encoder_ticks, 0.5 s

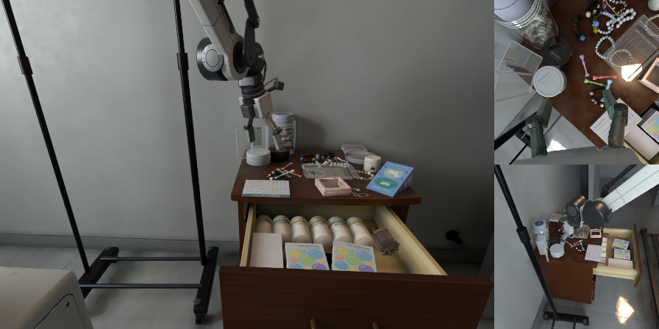R joints 22 50 136 -5 73 17, 765 -323 229, 25 -18 -95, -63 -78 -1, 97. Torso joints 94. Base. Camera 0 -345 441, 93 10 -35, 9 -100 -3
2302,2614,3596,1996,2875,2245,97,94,0,0,2048

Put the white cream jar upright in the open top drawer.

2266,2644,3565,2017,2839,2141,97,94,0,0,2048
